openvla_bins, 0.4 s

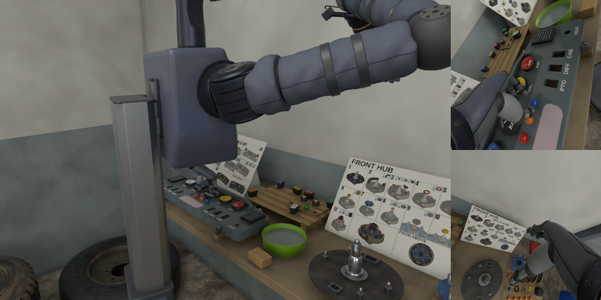R 388 -189 842, 3 96 27, 91 -13 39, 96, tips 15 -12 123, 21 106 124, 4 106 125, -13 107 122, -28 104 102. L -75 190 1360, 1 96 27, -100 -2 10, 14, tips 15 -27 124, 15 -68 125, 7 -44 66, -10 -42 58, -22 -41 53. Base. Camera 1492, -3 -96 -27

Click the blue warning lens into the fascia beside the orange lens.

128 128 128 128 128 128 255 128 128 128 128 128 128 128 128 128 128 128 128 128 128 128 128 130 129 127 129 125 13 128 123 129 128 135 128 127 128 132 128 130 133 129 130 133 128 128 128
